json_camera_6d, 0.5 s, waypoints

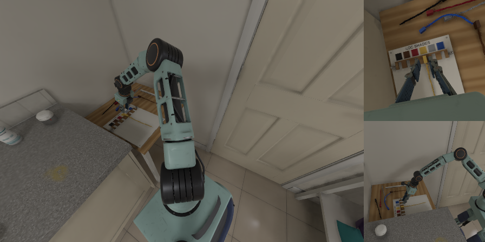R -404 -87 861, -37 44 82, 48 -67 57, 27. Base. Camera 692, 0 -65 -76
{"arm": {"position": [-0.404, -0.087, 0.861], "rotation": [-0.797, -0.603, -0.039, 0.478, -0.668, 0.570], "gripper": 0.027}, "base": [0.000, 0.000, 0.000]}

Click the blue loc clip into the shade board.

{"arm": {"position": [-0.395, -0.094, 0.844], "rotation": [-0.660, -0.703, -0.266, 0.481, -0.667, 0.569], "gripper": 0.027}, "base": [0.000, 0.000, 0.000]}
